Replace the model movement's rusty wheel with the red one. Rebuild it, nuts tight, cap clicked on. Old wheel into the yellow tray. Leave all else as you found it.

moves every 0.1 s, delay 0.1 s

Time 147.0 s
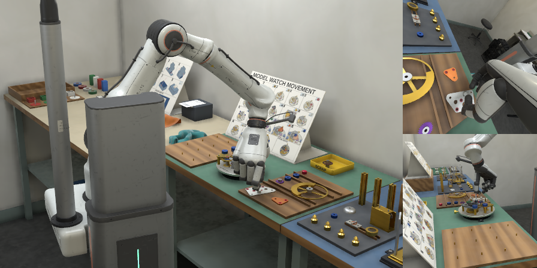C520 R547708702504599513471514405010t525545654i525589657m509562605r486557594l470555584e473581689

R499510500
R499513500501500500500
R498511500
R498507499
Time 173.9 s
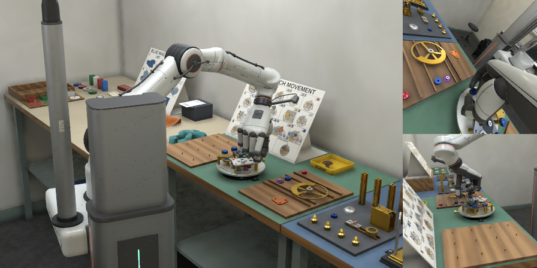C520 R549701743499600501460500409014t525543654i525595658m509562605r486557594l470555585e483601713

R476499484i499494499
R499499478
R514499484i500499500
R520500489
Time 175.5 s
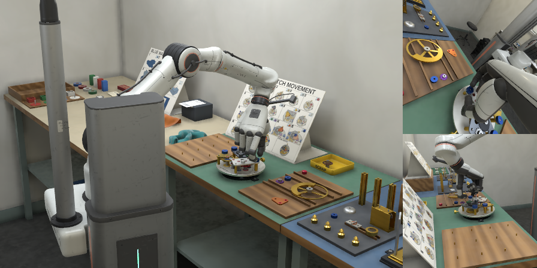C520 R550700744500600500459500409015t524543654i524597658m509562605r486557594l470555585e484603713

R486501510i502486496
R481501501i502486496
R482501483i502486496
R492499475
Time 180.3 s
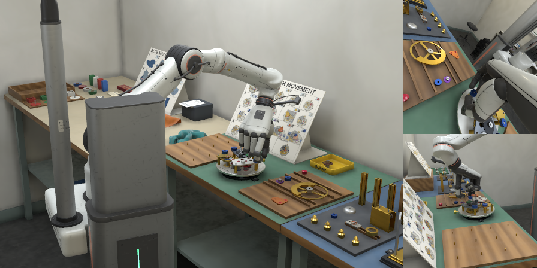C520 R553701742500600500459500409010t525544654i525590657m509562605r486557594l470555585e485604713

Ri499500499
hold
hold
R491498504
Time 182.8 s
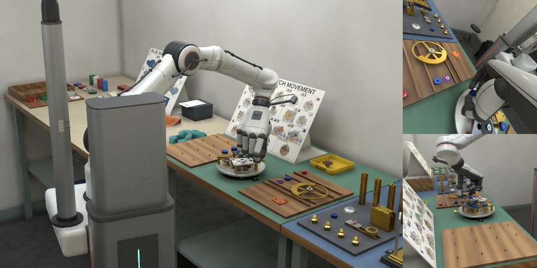C520 R551701740501600501467501405008t524544655i526585655m509562605r486557594l470555585e481599711

R486498501500485501500i497507502
R495498500500484499500i499502501
R499501499499487500500
R499500499499491500500i500499500
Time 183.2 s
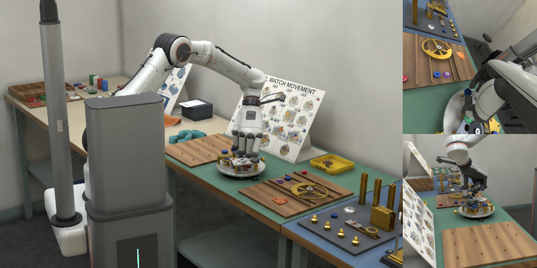C520 R547701741500600501490501400011t524544655i524591657m509562605r486557594l470555585e476593710

R499500499500495500500
hold
hold
hold
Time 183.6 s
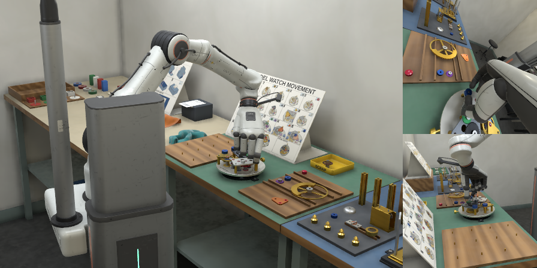C520 R547701741500600501497501400011t524544655i524591657m509562605r486557594l470555585e475592710

hold
hold
R500499499
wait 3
Rt500505500i501494499
hold
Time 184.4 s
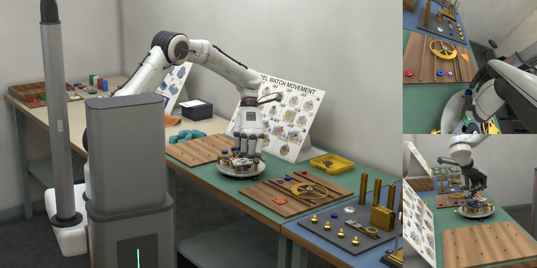C520 R548701740500600501497501400010t524544655i525590657m509562605r486557594l470555585e475592710

Ri501494500
Rt500498500i500495500
Rt500502498i500497498m500500499r500500499l500500499
Rt500503498i500496497m500500498r500500497l500501498
R499499500500502500500t501505499i501496498m500500497l500501497
R499499500500506500500
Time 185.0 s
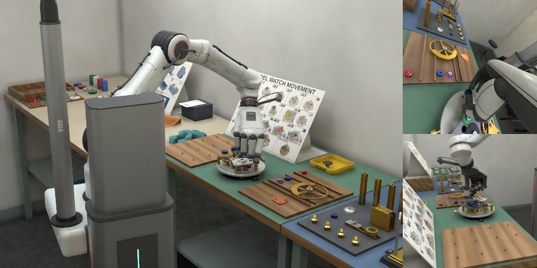C520 R548701740500600501496501400005t524547654i525585656m509562604r486557592l470556583e475592710

R499500500500511500500t501503499m500500498r500501498
R500501500500515500500
R500501500500517500500
R500501501500518500500
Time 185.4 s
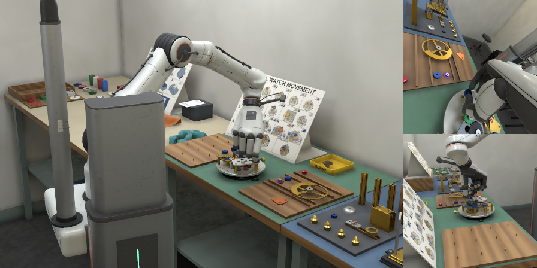C520 R548701741500600500478500402004t524547654i526584656m509562602r486558590l470556582e479596711

R499501501500518500500
R499501501500518500500t501504498i500496498m500500499l500500499
R499501501501518500500t501505498i500495498r500500499
R499501501501517500500m500500498l501500498
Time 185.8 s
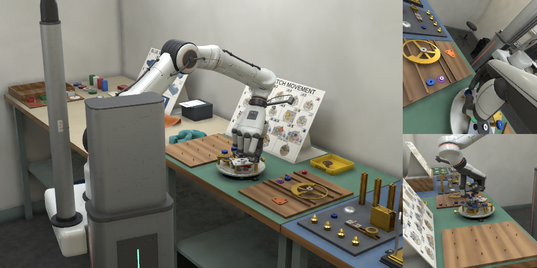C520 R548701741501600500453500412004t523547654i526584656m509562601r486558590l470556581e484601711

R499501501501516501500t503506498i501494498r499500499
R499501501500512501500t503507498i501493498
R500501501500508500500t503508497m500500499r500500499l500500499
hold
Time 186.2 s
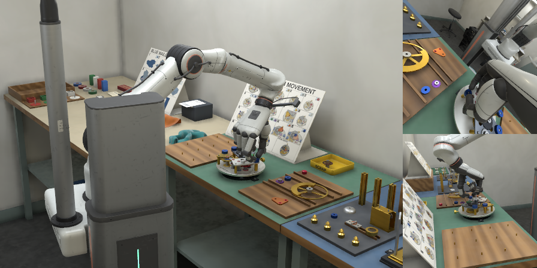C520 R548701741500600500436500423004t523548654i525584656m509562599r486558589l470556580e487604711

Rt503508497i501492497r500501499
Rt504509496i502491496m500500499
hold
Rt502505498i501495498
Rt499500500i499500500m500500501r500499500
Rt499499500i499501500
Rt500498500i500502500
Rt500497500i500503500
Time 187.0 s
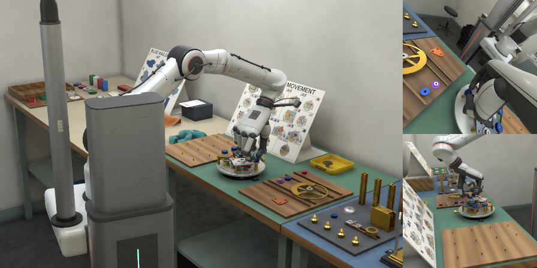C520 R548701741500600500434500425005t522547654i525585655m509562599r486557588l470556579e487604711

Rt500496500i499503500
R499500499i499503500
Rm500500501r500500501l500500501
Rt501499501i500501501m500500503r500500503l500500502
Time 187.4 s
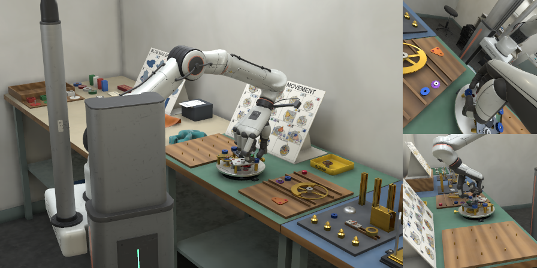C520 R548701741500600500434500425011t522544654i525589656m509562599r486557588l469556579e487604711

Ri500501501
Rt502500500m500500503r500500503l501499503
Rm500500503r500500503l501500502
R499499500500498500500m500500503r500500503l501500502
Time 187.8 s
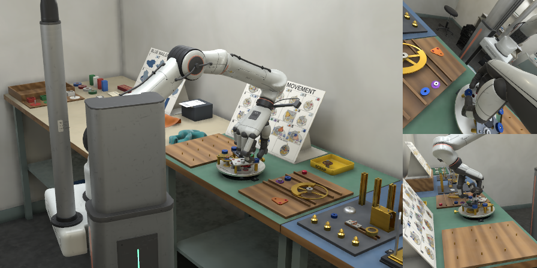C520 R548701741500600500434500425012t524543655i525590657m509561603r486557592l470556583e487604711

R499499499500494500500l500500502
R499499499500488500500
R498499499500482500500
R498499499500478500500
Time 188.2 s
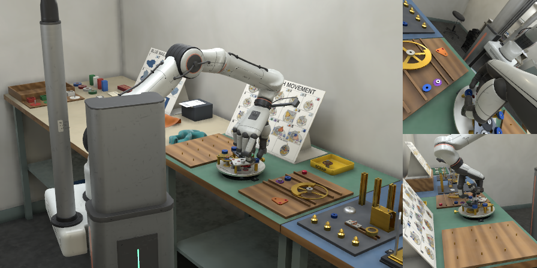C520 R548701741500600500448500414012t524543654i525590657m509561605r486557594l469556584e484602711

R499499499500475500500
R499499499500475500500
R498499498500477499500
R498498498500482499500
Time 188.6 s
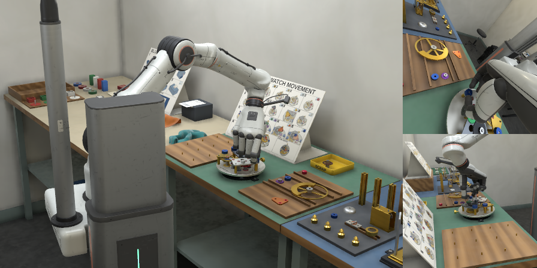C520 R548702741499600501483501401012t524543654i525590657m509561605r486557594l469556585e478595711

R499498499499487499500
R500499500499492500500
R499500500
hold
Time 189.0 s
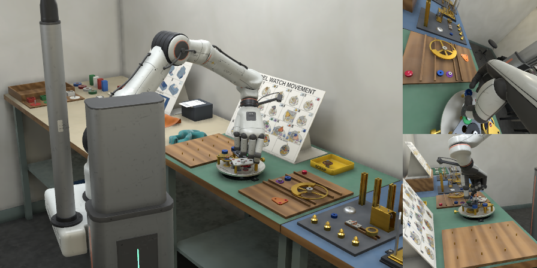C520 R548701740499600500497500400012t524543654i525590657m509561605r486557594l469556585e475593710

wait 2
Rt500505500i500495500
hold
Ri500495500
Rt500498500i501495500
